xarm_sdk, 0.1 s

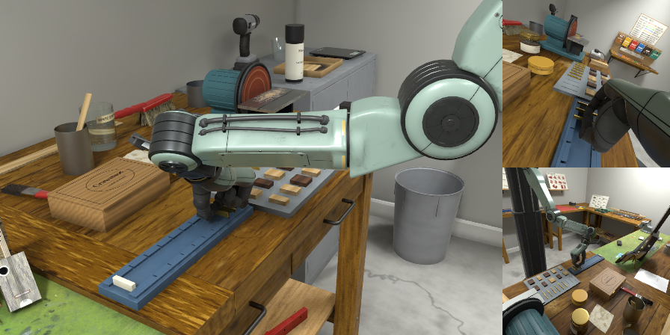R 647 50 26, 25 -13 -96, -10 -99 11, 0, tips 22 48 129, 25 64 131, 8 54 76, -13 51 67. Base. Camera 151 649 463, 52 -75 -41, -83 -56 -2
arm.set_servo_cartesian([647.4, 50.4, 25.7, 173.7, -15.0, -4.0])
arm.set_gripper_position(0)
arm.move_thumb(21.9, 47.8, 128.8)
arm.move_index(25.0, 63.7, 130.9)
arm.move_middle(8.1, 53.6, 75.6)
arm.move_ring(-13.4, 51.3, 67.4)
base.move(0.0, 0.0, 0.0)

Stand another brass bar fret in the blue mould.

arm.set_servo_cartesian([647.7, 49.6, 23.1, 173.7, -15.4, -4.0])
arm.move_thumb(22.9, 52.9, 126.4)
arm.move_index(25.9, 58.7, 127.9)
arm.move_middle(8.0, 53.6, 75.5)
arm.move_ring(-13.3, 51.0, 67.8)
base.move(0.1, 0.0, 0.0)
